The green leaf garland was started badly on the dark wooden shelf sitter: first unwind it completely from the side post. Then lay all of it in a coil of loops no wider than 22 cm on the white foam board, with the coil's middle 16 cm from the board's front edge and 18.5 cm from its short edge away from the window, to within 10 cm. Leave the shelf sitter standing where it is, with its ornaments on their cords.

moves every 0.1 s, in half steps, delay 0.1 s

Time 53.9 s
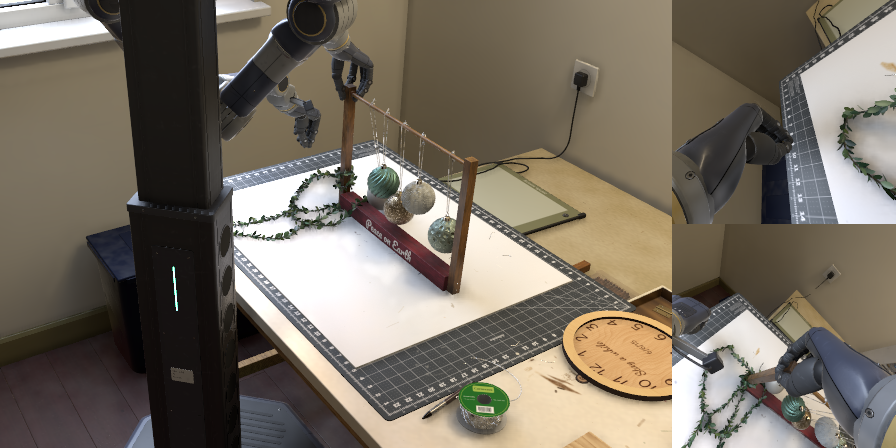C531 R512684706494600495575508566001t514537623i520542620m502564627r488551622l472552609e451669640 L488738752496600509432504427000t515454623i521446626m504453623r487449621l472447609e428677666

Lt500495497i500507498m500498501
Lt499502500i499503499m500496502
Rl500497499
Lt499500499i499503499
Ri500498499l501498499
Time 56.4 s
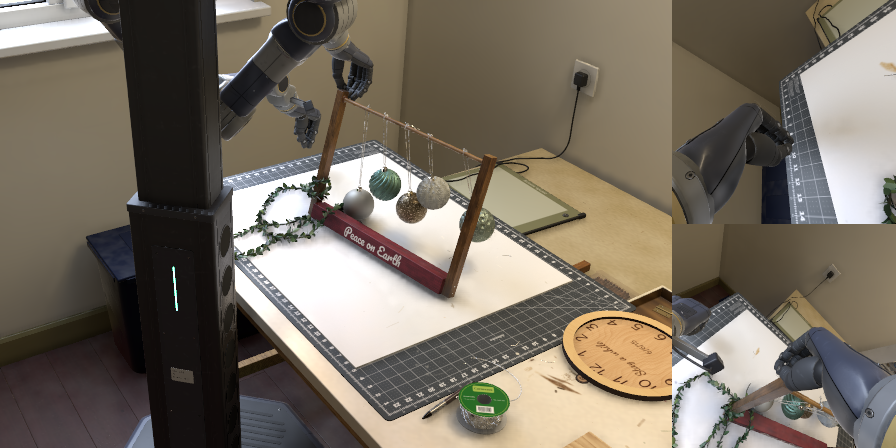C531 R512684706494600495575508566000t522549620i521556626m505542621r488546620l473550608e451669640 L488738752496600509432504427000t515456623i522447626m504450625r487449621l472447609e428677666

Rt498522487i497475489m500499499 L499498497
Rt498526484i495474488m500498498r500499499
Rt498527484
Ri497473487m500499500
Rt498520489i498476490m500500501
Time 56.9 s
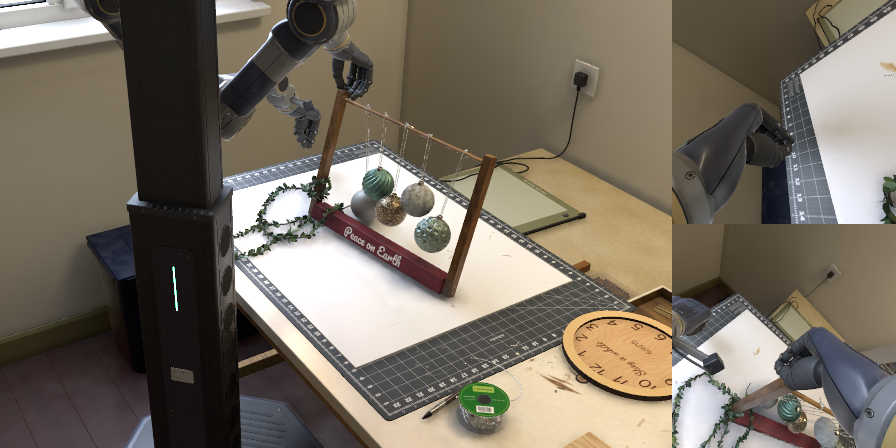C531 R512684706493600495575509566000t522549620i521556627m505541620r488546619l473552608e451669641 L488738752496600509432504427000t515457623i522448626m504450625r487449621l472447609e428677666

Rt497513494i498479492m500501502r500501501l500501501
Rt495507497i498483494m500503502r500502501
Rt496511495r500502501
Rt497516492i494483492l500499500
Rt498520490i497480491m500499499
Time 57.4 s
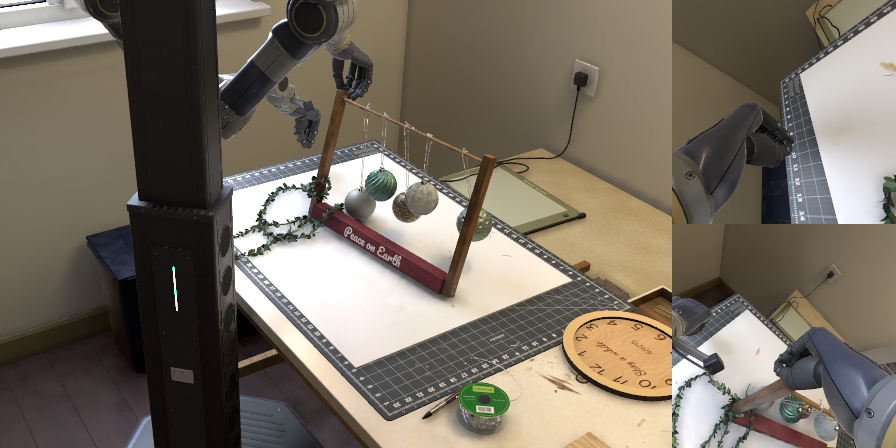C531 R512684706493600495575509566000t521547622i521555627m505544622r488548620l473553609e451669641 L488738752496600509432504427000t515457623i522448626m504450625r487449621l472447609e428677666

Rt499523488i499477490m500498499r500499500
Rt499525485i500475489m500497498r500499499
Rt500528483i494474488m500497498r500498499
Rt499521487i496476489m500499499r500500499
Rt499519489m500499500l500499500
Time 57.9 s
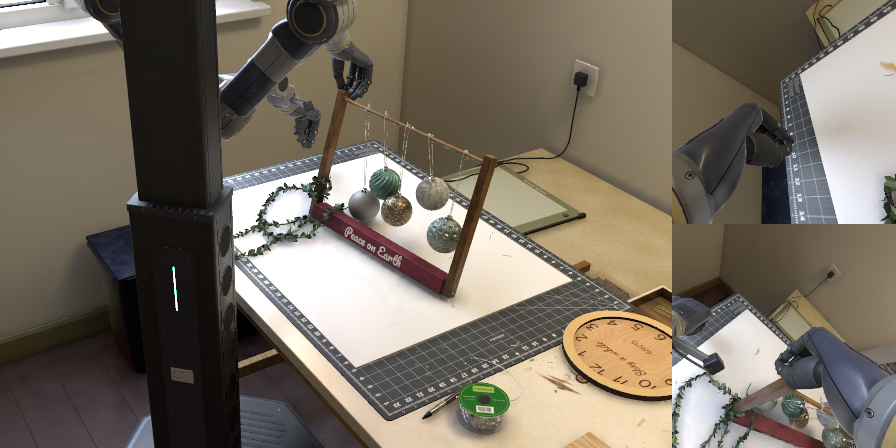C531 R512684706493600494575509566000t520550621i522557627m504542621r488546619l473551609e451669641 L488738752496600509432504427000t515457623i522448626m504450625r487449621l472447609e428677666

Rt499515492i497477491m500500501r500501501
Rt498509496i499482493m500504502r500502501l500501500
Rt499513493i498480492m500503501
Rt499516492m500501500r500500501l500501500
Rt500520489i496479491m500498499r500499500
